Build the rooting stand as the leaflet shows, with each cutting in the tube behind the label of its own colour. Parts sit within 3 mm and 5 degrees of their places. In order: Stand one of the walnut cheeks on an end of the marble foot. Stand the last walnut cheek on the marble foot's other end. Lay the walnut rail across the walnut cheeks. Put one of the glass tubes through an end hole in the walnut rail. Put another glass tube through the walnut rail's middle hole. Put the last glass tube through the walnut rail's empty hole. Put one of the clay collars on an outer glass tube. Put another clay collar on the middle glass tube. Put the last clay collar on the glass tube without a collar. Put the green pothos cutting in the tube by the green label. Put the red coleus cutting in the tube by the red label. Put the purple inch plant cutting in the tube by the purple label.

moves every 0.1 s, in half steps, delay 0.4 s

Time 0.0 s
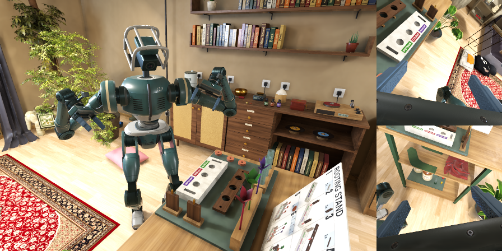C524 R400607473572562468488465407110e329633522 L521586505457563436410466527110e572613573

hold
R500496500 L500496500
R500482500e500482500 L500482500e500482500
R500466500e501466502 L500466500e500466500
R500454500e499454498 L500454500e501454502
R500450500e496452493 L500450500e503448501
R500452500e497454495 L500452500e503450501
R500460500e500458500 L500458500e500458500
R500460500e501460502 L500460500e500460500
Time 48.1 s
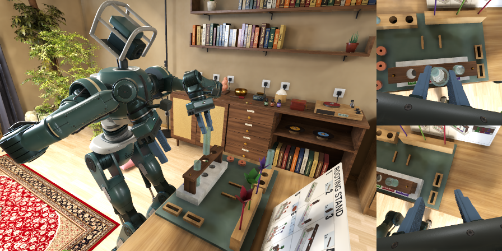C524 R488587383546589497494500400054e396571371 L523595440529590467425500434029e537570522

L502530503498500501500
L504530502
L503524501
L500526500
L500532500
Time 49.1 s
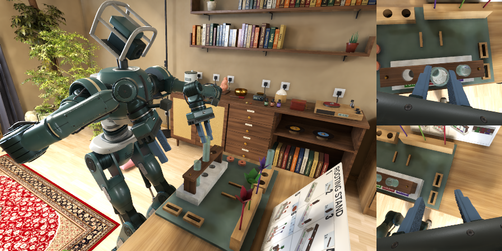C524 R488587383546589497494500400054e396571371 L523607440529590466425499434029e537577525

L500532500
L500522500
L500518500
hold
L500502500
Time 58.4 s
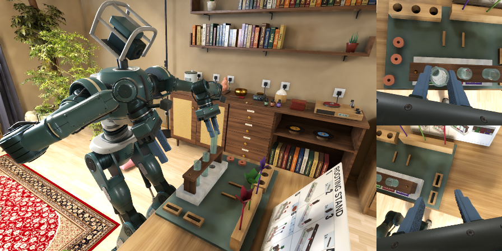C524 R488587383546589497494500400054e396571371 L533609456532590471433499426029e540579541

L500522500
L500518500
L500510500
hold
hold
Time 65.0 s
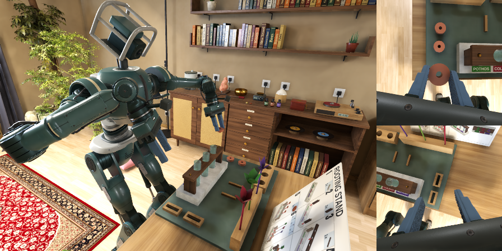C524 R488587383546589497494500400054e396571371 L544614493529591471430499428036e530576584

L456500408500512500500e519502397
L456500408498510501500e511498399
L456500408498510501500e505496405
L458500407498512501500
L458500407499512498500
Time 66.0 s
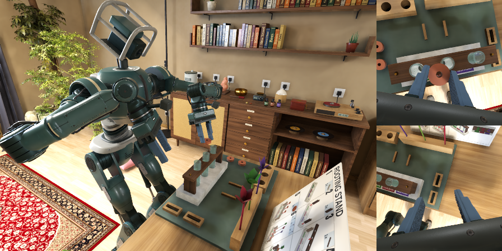C524 R488587383546589497494500400054e396571371 L522609446523592467417500444036e539576534

L485512465
L492516486
L498512497
hold
hold
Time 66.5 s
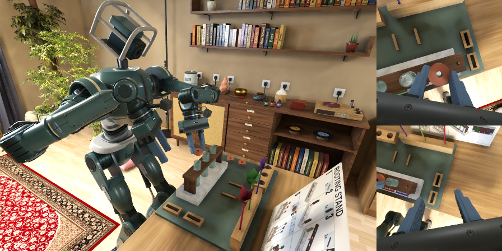C524 R488587383546589497494500400054e396571371 L513609425519592465413500452036e533575512

hold
L503512501
L504524502499500498500
L504526502
L503520501
L500516500
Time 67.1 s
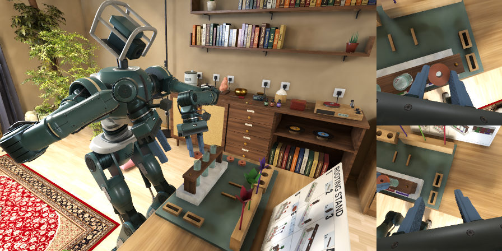C524 R488587383546589497494500400054e396571371 L512611424519592465413499452036e532576511

L498514501
L498510501
hold
hold
L500502500500500500519
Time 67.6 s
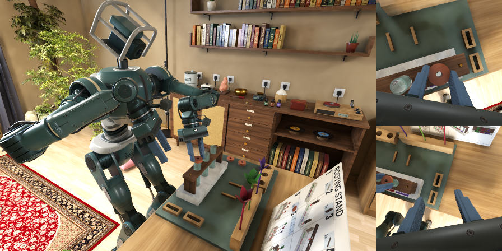C524 R488587383546589497494500400054e396571371 L513617424520591464412500452036e532579512

hold
hold
hold
hold
hold
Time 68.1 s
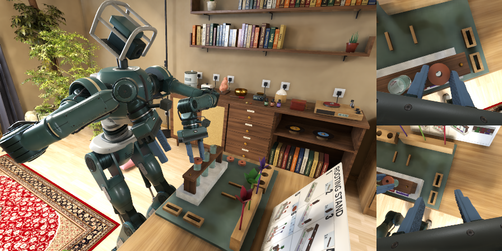C524 R488587383546589497494500400054e396571371 L513618425520591464412500452047e532579512

L502482499
L503464501
L509458511
L519462526500496500500
L538480545500492500500
L553498564500490500500
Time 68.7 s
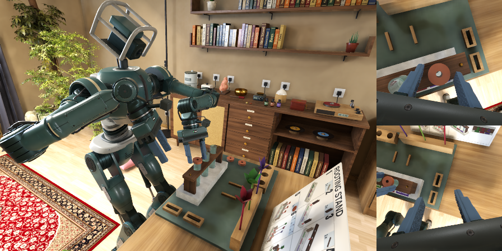C524 R488587383546589497494500400054e396571371 L513616424520591464413500452055e532577512

L563508574500488500500
L565512578500488500500
L565512578501488502500
L565512578501488502500
L564512579500488500500
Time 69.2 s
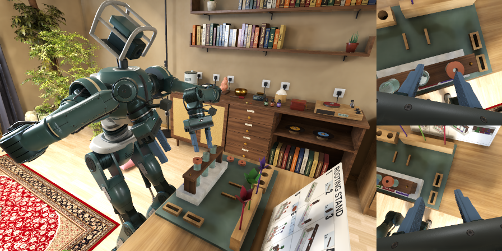C524 R488587383546589498494500400054e396571371 L522610436522591465416500446055e538576526

L565512580502488499500
L566510579502488499500
L565512578500488500500
L561520574500486500500
L554528566500488500500
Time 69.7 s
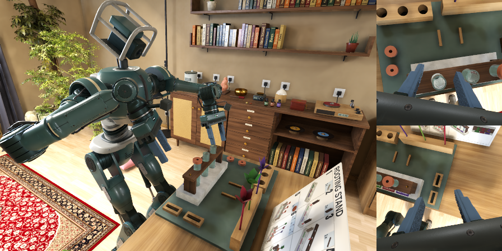C524 R488587383546589498494500400054e396571371 L540613458525591468422499437055e540578550

L541540548500492500500
L526550529
L511560515
L503562505
L500564500
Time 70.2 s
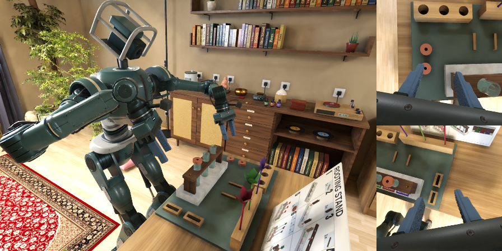C524 R488587383546589498494500400054e396571371 L557619477529591471430499429055e536580569

L500560500e496518498
L500548500e499508498
L500532500e499506498
L499514498e499506498
hold
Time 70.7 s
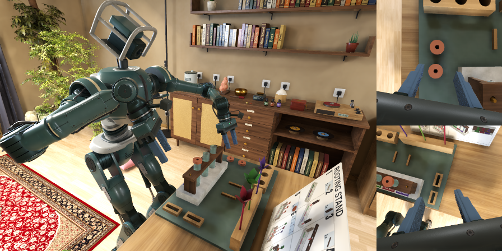C524 R488587383546589497494500400054e396571371 L559634480529591471430499428055e534585571

L500500500
hold
L500502500
L500510500
L498522501
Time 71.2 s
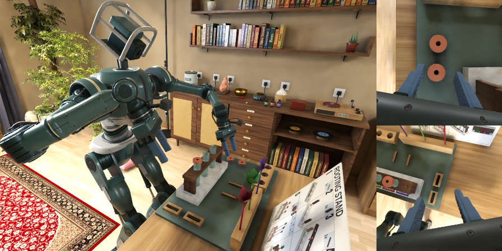C524 R488587383546589497494500400054e396571371 L559641480529591471430499428055e534587571

L498534501502498499500
L500540500
L502534499
L500522500
L500510500
hold
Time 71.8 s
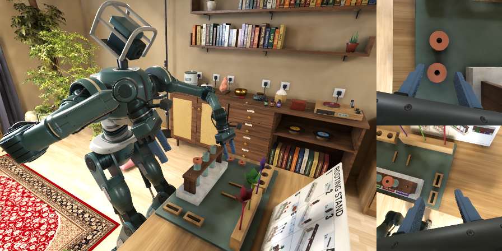C524 R488587383546589497494500400054e396571371 L559648480529591472431500428055e533589570

hold
L498500501500500500460
L498500501500500500460
L500500500500500500460
L500500500500500500460
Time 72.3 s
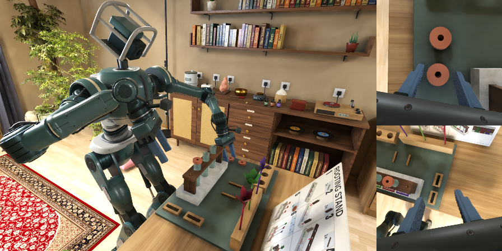C524 R488587383546589497494500400054e396571371 L559651480530591472431500428055e533591570

hold
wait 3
L500480500
L500458500
L502434499
L502418499
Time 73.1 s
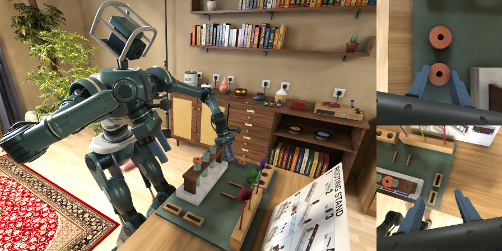C524 R488587383546589497494500400054e396571371 L559651480530591472431500428036e533591570

L501412502
L499410498
L491414489
L480422477500502500500e514468476
L462438457500506500500e516474456
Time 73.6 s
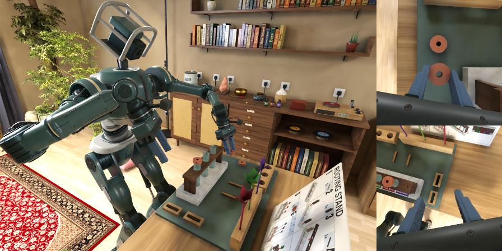C524 R488587383546589497494500400054e396571371 L559635480530591472431500428036e535584571

L445456440500510500500e516488440
L435470427500512500500e515492427
L430478423500512500500
L430480423500510500500
L430478423500510500500
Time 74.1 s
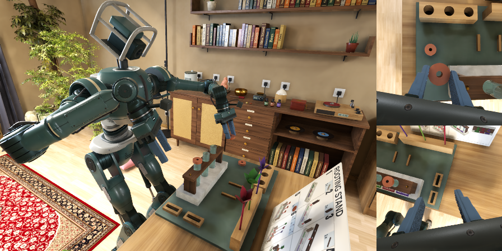C524 R488587383546589497494500400054e396571371 L553615473529591471429500430036e538578561

L430480423500512500500
L435482427498512501500
L446496441498508501500
L461510460500506500500
L480522477
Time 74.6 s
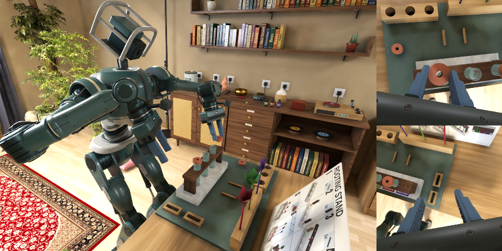C524 R488587383546589497494500400054e396571371 L533609452526591469422501438036e540575537

L492524491
L499516498
L500506500
hold
hold
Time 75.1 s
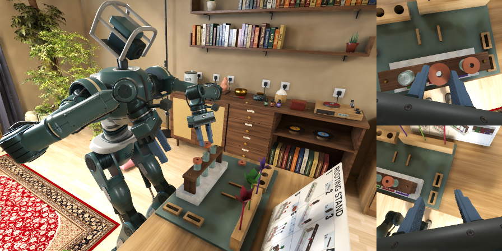C524 R488587383546589497494500400054e396571371 L523610440524591467418501443036e538577526

L501512502
L502524503
L501524502
L503520501
L500518500
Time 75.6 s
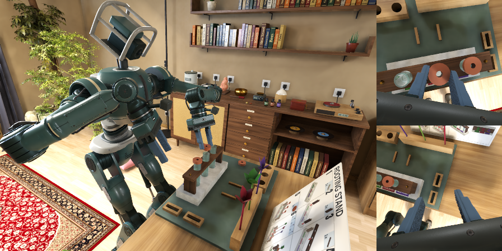C524 R488587383546589497494500400054e396571371 L523612440524591467418500443036e538577526

L500514500
L500508500
hold
hold
L501502502501500502518
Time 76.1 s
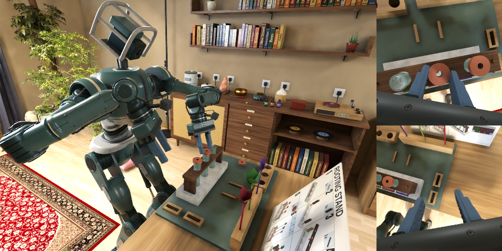C524 R488587383546589497494500400054e396571371 L523618441524591467418500443036e537580528

hold
hold
hold
hold
hold
hold
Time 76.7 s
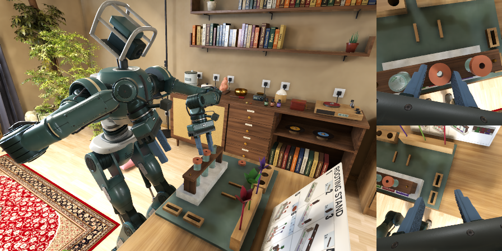C524 R488587383546589497494500400054e396571371 L523619441523591467418500443049e537581528

hold
L500482500
L500464500
L507454505
L519458512500498500500
L539484524500494500500
L556512533500492500500
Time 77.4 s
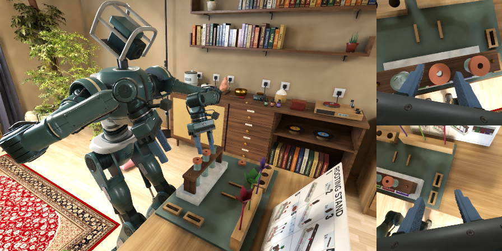C524 R488587383546589497494500400054e396571371 L523615441523591467418500443054e538579528

L568534542500490500500
L574546548499488498500
L575552547499488498500
L575552547500490500500
L575552547500490500500
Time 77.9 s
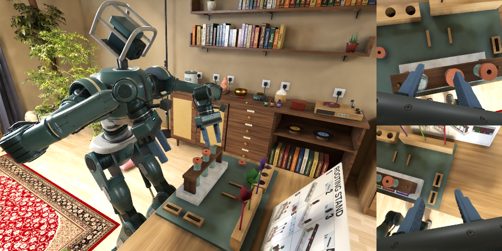C524 R488587383546589497494500400054e396571371 L535613448525591468421500438054e539578537

L575552547500488500500
L576552548500488500500
L574550548499490498500e494508538
L565546541499490498500
L553540532500492500500
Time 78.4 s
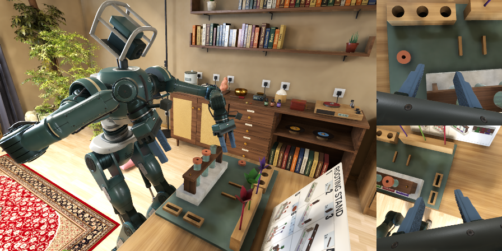C524 R488587383546589497494500400054e396571371 L553626460528591470428500431054e539583549

L533534521500496500500
L512526509500498500500
L504514502
hold
hold
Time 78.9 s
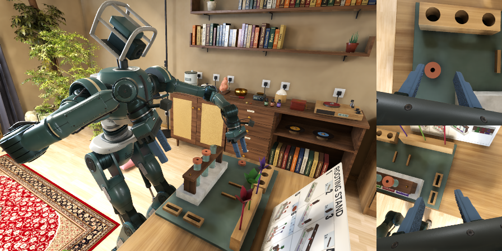C524 R488587383546589497494500400054e396571371 L571639471531591473434500425054e537586559

hold
L497512499
L497524499
L500536500
L500540500
L499534498499500498500
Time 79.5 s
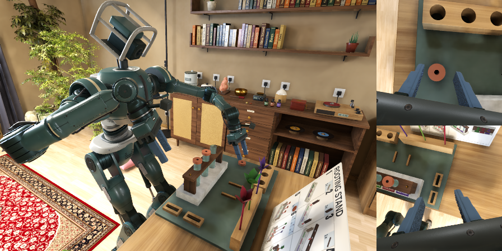C524 R488587383546589497494500400054e396571371 L572641471531591473434500425054e537588559

L500520500
L500510500
hold
hold
L500500500500500500460
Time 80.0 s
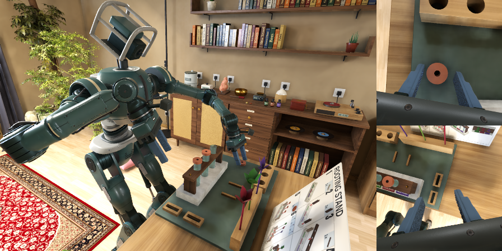C524 R488587383546589497494500400054e396571371 L571650471531591473434500425054e536591558

L500500500500500500460
L500500500500500500460
L500500500500500500460
L500498500500500500464
hold
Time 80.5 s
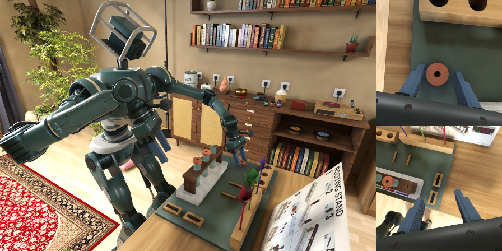C524 R488587383546589497494500400054e396571371 L571651471531591472434500425044e536592558

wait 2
L500480500
L500458500
L495436499
L485422495
L467416487501502502500
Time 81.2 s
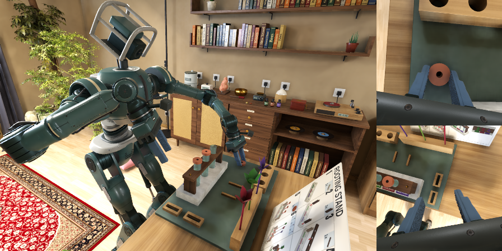C524 R488587383546589497494500400054e396571371 L571651471531591473434500425036e536591559

L447422480501506502500e510466490
L429430474500508500500
L419438468500508500500
L417440467500508500500
L418442469500508500500
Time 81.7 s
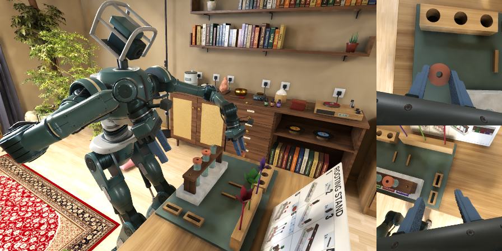C524 R488587383546589497494500400054e396571371 L568634470531591472434500425036e537585559

L420444470500508500500
L426448471501508502500
L440468477501506502500
L458492483500506500500
L476512491
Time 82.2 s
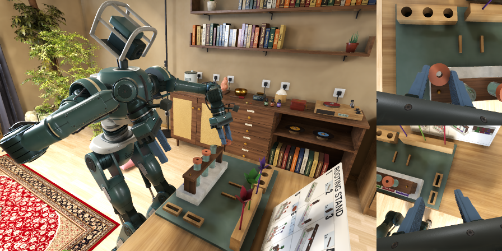C524 R488587383546589497494500400054e396571371 L544614461529591470428500431036e540577549

L491522496
L496516498
hold
hold
hold
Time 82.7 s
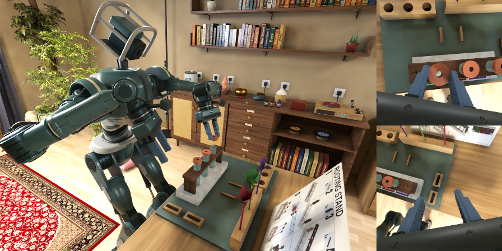C524 R488587383546589497494500400054e396571371 L532610456528591469425500434036e540577543

L504514502
L504524502
L503524501
L501520502
L501518502
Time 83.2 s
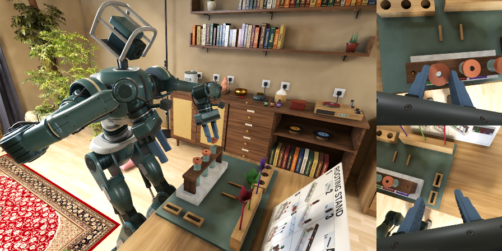C524 R488587383546589497494500400054e396571371 L532613456528591469425500434036e540578543

L500516500
hold
L500502500
hold
L501502502501500502500
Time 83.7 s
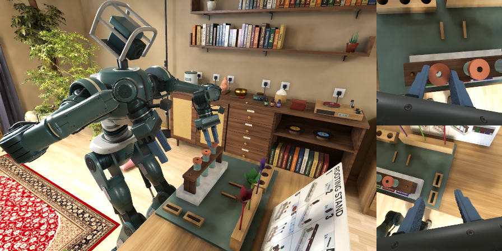C524 R488587383546589497494500400054e396571371 L532618456528591469425500434036e540580544

hold
L500502500
L500502500500500500519
hold
L500502500
hold
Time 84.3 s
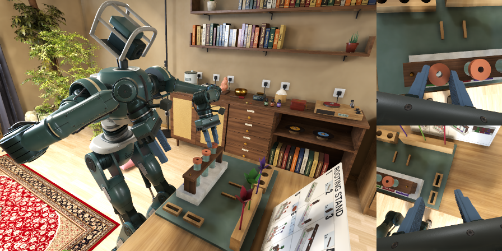C524 R488587383546589497494500400054e396571371 L532618456527591468425500434036e540581544

hold
hold
R517508502500500496472 L500482500
R537516504498502489500 L503464501
R562526508498504485500 L514458496500506500500
R583534512497504479500 L531456494497514499500
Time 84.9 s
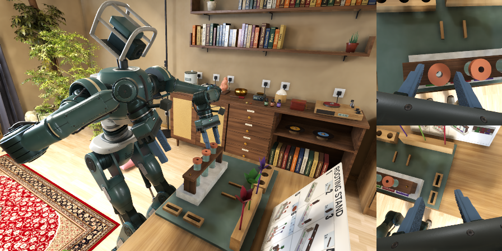C524 R488587383546589497494500400054e396571371 L532619456527591468425500434055e539581545

R595538512496504477500 L551452492495524499500
R597538511498506476500 L563450489495532499500
R597538511497506474500 L568448486495534499500
R594540511497506474500 L570448485495534499500
R595540512497506474500 L569448488494534497500
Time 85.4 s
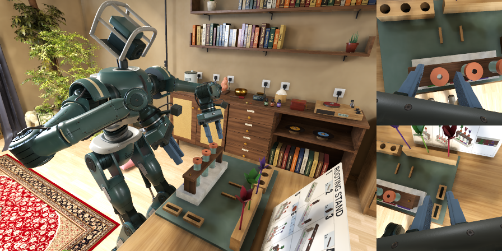C524 R500592385556583495492500400026e402575371 L536610456526591466422499438055e540577545

R594538511498504476500 L566448487494534497500
R585536507497504479500 L566448487495534499500
R574536501496504481500 L568448486494534497500
R564536498 L569450488494534497500
R554534497500502496500 L567450489494534497500
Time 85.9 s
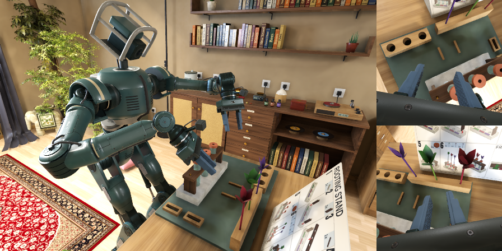C524 R529604389574566490487500401026e420588376 L556595452513588454405498468055e541571547

R539526496 L563454489496532498500
R526518497 L557458490496528498500
R511508496 L541470495496520498500
L524482498496512498500
R500498500 L512494500
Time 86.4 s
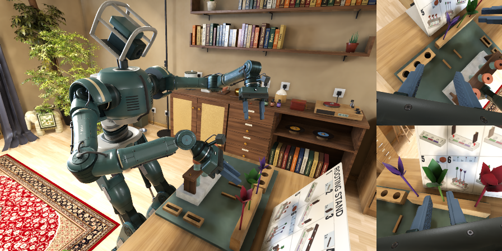C524 R546612390581558488485500401026e429594381 L573582449500585448400498497055e540565538

L504498500
hold
hold
R511506498
R524514498
